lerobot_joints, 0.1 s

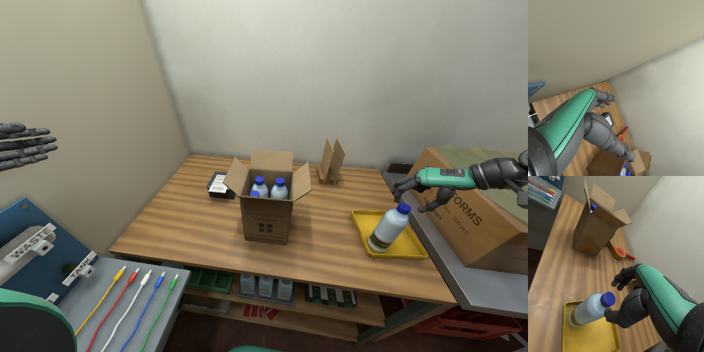R joints 50 74 -48 88 116 -65 -59, 486 -344 233, 7 12 -99, 48 87 14, 45, tips 15 17 124, 24 77 125, 6 77 125, -10 41 66, -21 39 60. L joints -2 32 71 127 79 -92 87, 329 482 463, 75 -66 -7, -58 -70 43, 96, tips 15 12 123, 21 -106 124, 4 -106 125, -13 -107 122, -28 -104 102. Torso joints 384. Base. Head 8 38. Camera 93 13 604, 77 12 -63, 15 -99 0
{"right_j1.pos": 49.9, "right_j2.pos": 73.6, "right_j3.pos": -47.8, "right_j4.pos": 88.3, "right_j5.pos": 116.2, "right_j6.pos": -64.6, "right_j7.pos": -58.7, "right_grip.pos": 47, "right_thumb_x.pos": 14.6, "right_thumb_y.pos": 17.1, "right_thumb_z.pos": 124.0, "right_index_x.pos": 24.1, "right_index_y.pos": 76.7, "right_index_z.pos": 124.9, "right_middle_x.pos": 6.5, "right_middle_y.pos": 77.2, "right_middle_z.pos": 125.3, "right_ring_x.pos": -10.2, "right_ring_y.pos": 40.7, "right_ring_z.pos": 66.1, "right_little_x.pos": -21.2, "right_little_y.pos": 39.2, "right_little_z.pos": 59.8, "left_j1.pos": -1.6, "left_j2.pos": 31.9, "left_j3.pos": 71.1, "left_j4.pos": 126.8, "left_j5.pos": 79.1, "left_j6.pos": -91.5, "left_j7.pos": 87.4, "left_grip.pos": 100, "left_thumb_x.pos": 15.0, "left_thumb_y.pos": 12.0, "left_thumb_z.pos": 123.1, "left_index_x.pos": 21.1, "left_index_y.pos": -105.7, "left_index_z.pos": 124.2, "left_middle_x.pos": 3.9, "left_middle_y.pos": -106.2, "left_middle_z.pos": 125.3, "left_ring_x.pos": -12.6, "left_ring_y.pos": -106.9, "left_ring_z.pos": 121.5, "left_little_x.pos": -28.2, "left_little_y.pos": -104.4, "left_little_z.pos": 102.2, "t1.pos": 383.9, "forward.pos": 0.0, "left.pos": 0.0, "turn_left.pos": 0.0, "pan.pos": 8.4, "tilt.pos": 38.1}

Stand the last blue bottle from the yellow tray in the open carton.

{"right_j1.pos": 48.1, "right_j2.pos": 72.8, "right_j3.pos": -48.3, "right_j4.pos": 87.7, "right_j5.pos": 116.0, "right_j6.pos": -62.6, "right_j7.pos": -60.2, "right_grip.pos": 48, "right_thumb_x.pos": 14.8, "right_thumb_y.pos": 16.5, "right_thumb_z.pos": 124.0, "right_index_x.pos": 24.1, "right_index_y.pos": 77.1, "right_index_z.pos": 124.8, "right_middle_x.pos": 6.4, "right_middle_y.pos": 77.6, "right_middle_z.pos": 125.3, "right_ring_x.pos": -10.2, "right_ring_y.pos": 40.7, "right_ring_z.pos": 66.1, "right_little_x.pos": -20.9, "right_little_y.pos": 39.2, "right_little_z.pos": 59.9, "left_j1.pos": -1.6, "left_j2.pos": 31.9, "left_j3.pos": 71.1, "left_j4.pos": 126.9, "left_j5.pos": 79.1, "left_j6.pos": -91.6, "left_j7.pos": 87.4, "left_grip.pos": 100, "left_thumb_x.pos": 15.0, "left_thumb_y.pos": 12.0, "left_thumb_z.pos": 123.1, "left_index_x.pos": 21.1, "left_index_y.pos": -105.6, "left_index_z.pos": 124.2, "left_middle_x.pos": 4.0, "left_middle_y.pos": -106.2, "left_middle_z.pos": 125.3, "left_ring_x.pos": -12.6, "left_ring_y.pos": -106.9, "left_ring_z.pos": 121.5, "left_little_x.pos": -28.2, "left_little_y.pos": -104.4, "left_little_z.pos": 102.2, "t1.pos": 383.9, "forward.pos": 0.0, "left.pos": -0.1, "turn_left.pos": 0.0, "pan.pos": 8.4, "tilt.pos": 38.1}
